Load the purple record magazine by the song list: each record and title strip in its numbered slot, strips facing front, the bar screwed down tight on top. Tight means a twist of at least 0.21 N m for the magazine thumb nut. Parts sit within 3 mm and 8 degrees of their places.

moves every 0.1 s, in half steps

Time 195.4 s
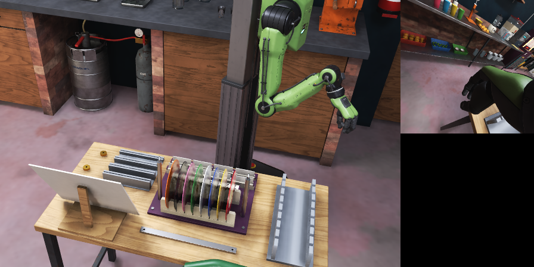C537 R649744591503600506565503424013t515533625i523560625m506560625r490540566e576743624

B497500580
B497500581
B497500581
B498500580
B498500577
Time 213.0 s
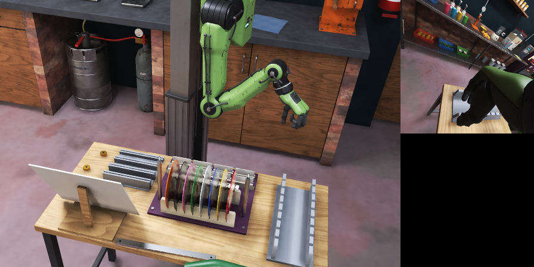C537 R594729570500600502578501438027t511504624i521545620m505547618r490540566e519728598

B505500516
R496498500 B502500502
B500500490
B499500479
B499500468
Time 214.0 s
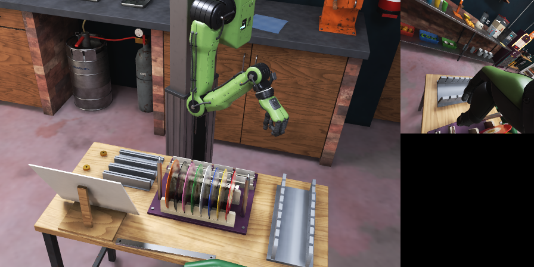C537 R570729556501600501561501421027t511504624i521545620m505547618r490540566e506728599

R500500500500502500500 B497500425
B497500421
B497500420
B498500420
R500500500 B498501422
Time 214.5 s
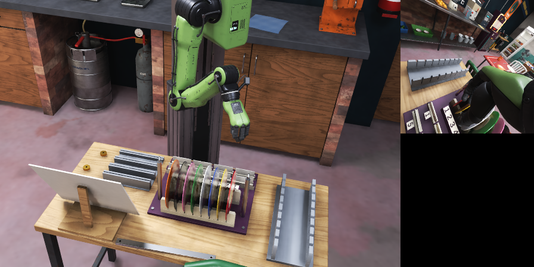C537 R536729547501600501535501406027t511504624i521545620m505547618r490540566e488728606

B498501426
B497500431
B498500437
B498500444
B498500452
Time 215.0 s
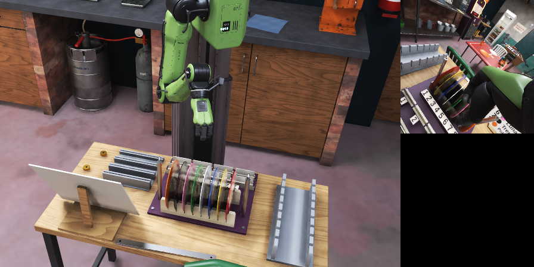C537 R508729547501600501511501401027t511504624i521545620m505547618r490540566e475728617

R503500499 B499500461
B500500472
R503500499500500500500 B500500483
R503500499500498500500 B499500493
hold
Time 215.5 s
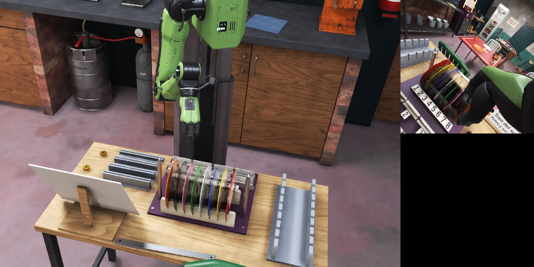C537 R499729548502600501504501400027t511504624i521545620m505547618r490540566e471728622

hold
hold
hold
R497504483502502501500
R495508464503504504500
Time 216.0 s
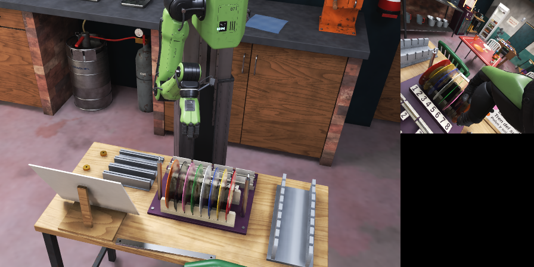C537 R499729546501600501504501400027t511504624i521545620m505547618r490540566e472728621

R492512446505506504500
R489516429506506505500
R484518411506508505500
R482520397508510506500
R477524385510510507500
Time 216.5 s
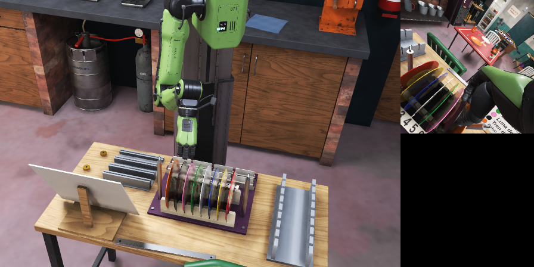C537 R496733527496600508497508400027t511504624i521545620m505547618r490540566e473724603

R473524379510510507500
R471524378509512504500
R468522379508512502500
R468520385508510502500
R469518393506508501500
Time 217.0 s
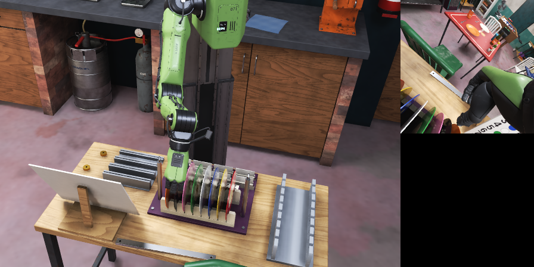C537 R489740495494598519486518403027t511504624i521545620m505547618r490540566e477709578

R470514404503508499500
R471512416501506498500
R474508433499504497500
R480506449499504497500
R484504464499504497500
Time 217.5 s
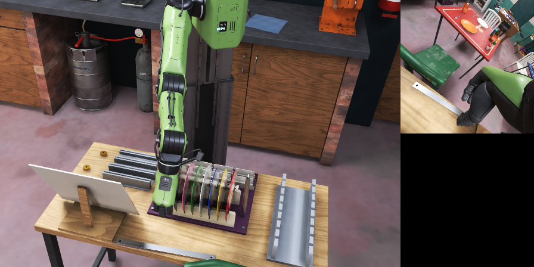C537 R482743473498597523481522404027t511504624i521545620m505547618r490540566e480689560

R487502476496502498500
R493500486
R498500495498500499500
hold
hold
hold
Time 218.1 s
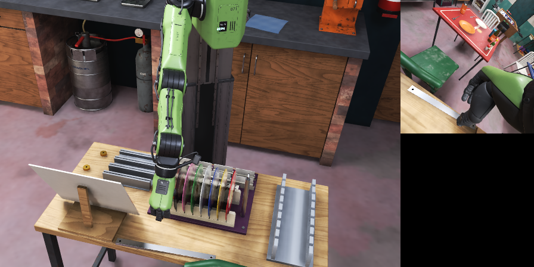C537 R481743470499598521481521404027t511504624i521545620m505547618r490540566e480683557

R500504500
R500512500e500512500
R500524500e500528500
R500536500e500540500
R500546500e500542500
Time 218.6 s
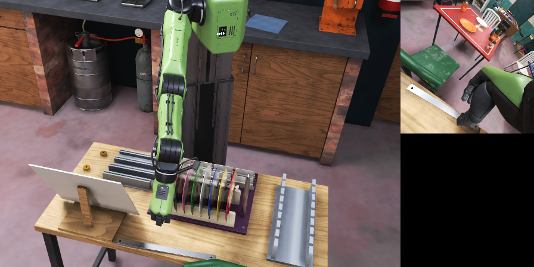C537 R481750470499598521481521404027t511504624i521545620m505547618r490540566e480688557

R500554500e501538498
R502550501e501538498
R503540499e500540500
R500538500e500542500
R500538500e500542500
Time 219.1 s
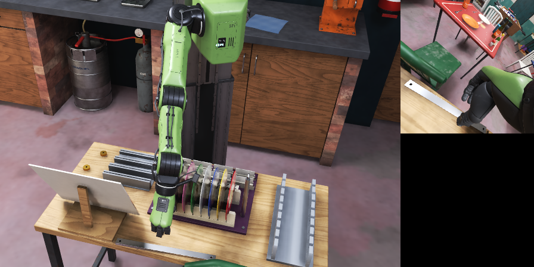C537 R481762471499598521481521404027t511504624i521545620m505547618r490540566e481699556

R500540500e500542500
R500540500e500542500
R500540500e500542500
R500542500e500540500
R500540500e500540500
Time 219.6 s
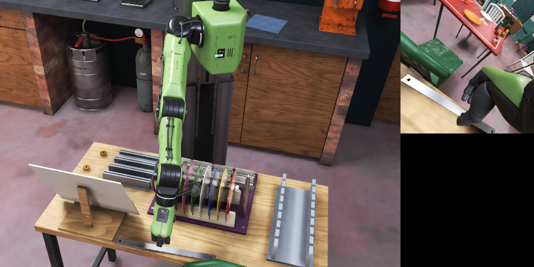C537 R481774471499598521481521404027t511504624i521545620m505547618r490540566e481710557

R500538500e500540500
R500540500e500540500
R500542500e500540500
R500536500e500542500
R502526501e499544502
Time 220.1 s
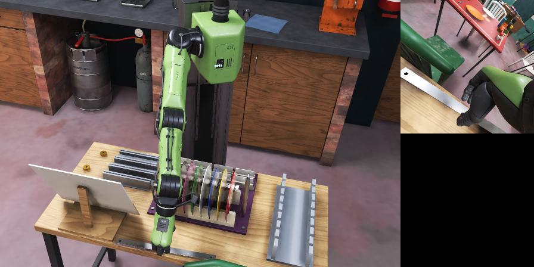C537 R481784470499598521481521404027t511504624i521545620m505547618r490540566e480721557

R502514501e499528502
hold
R500498500
hold
hold
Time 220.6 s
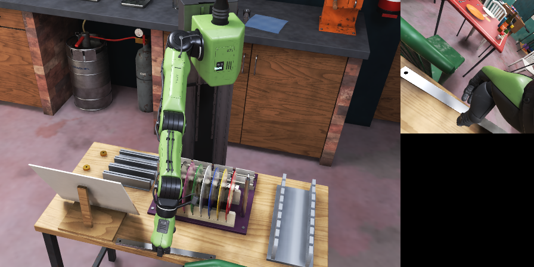C537 R481785470499598521481521404027t511504624i521545620m505547618r490540566e480724557

R498502499
R493510497
R488516497
R490524498
R495530497501500498500
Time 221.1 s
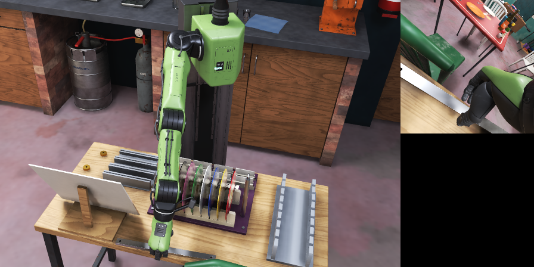C537 R479788470499598522481521404027t511504624i521545620m505547618r490540566e480721555

R498526499499500497500e505466485
R500518500496500498500e504472491
R500508500
hold
hold
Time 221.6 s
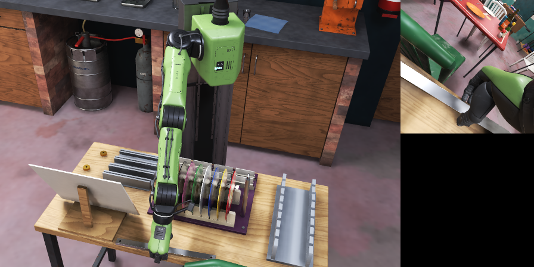C537 R479792470501598520481520404027t511504624i521544619m505547618r490540566e481716553

Ri500502501
Rt502513500i500504501
Rt502517500
Rt501517500i500505501
Rt501516499i499505502
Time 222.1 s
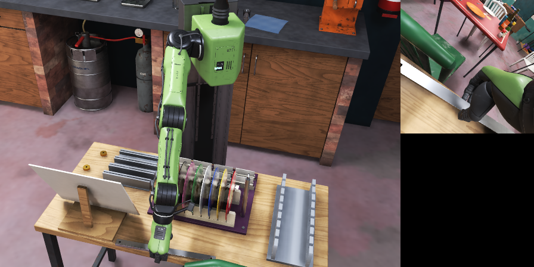C537 R479792470501598520481520404018t512514625i520546619m505547619r490540566e481716553

Rt500517499i499503502
Rt500518498i500499501m500498499
Rt500519497i500499500m500496497
Rm501494496
Rm501493496
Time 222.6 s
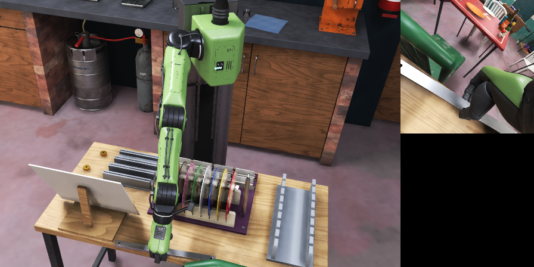C537 R479792470501598520481520404017t512516625i520547619m506548619r490540566e481716553

hold
hold
R500496500502500501500
R500486500
R501470498501502503500
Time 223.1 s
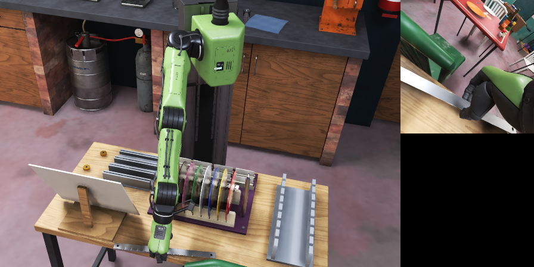C537 R479790469500598521481521404017t510517625i520548620m507549620r490540566e481718554

R500458500m498495496
R501458503501500503500m498493495
R499466502
R499482502m499493495
R500494500
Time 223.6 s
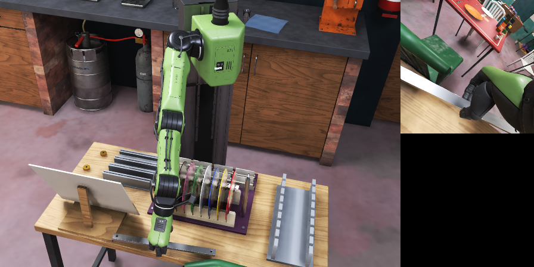C537 R479783470498598521480520404017t511518625i520549621m507550620r490540566e479723556

hold
hold
hold
R502492501
R500480500e499486502
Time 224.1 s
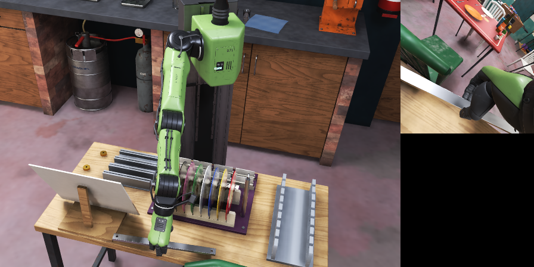C537 R479782470498598521480521404017t510518625i520549621m507550620r490540566e480723556

R500466500e499470502
R499454502e499464502
R501452503e499464502
R499454502e499462502
R500458500e500460500
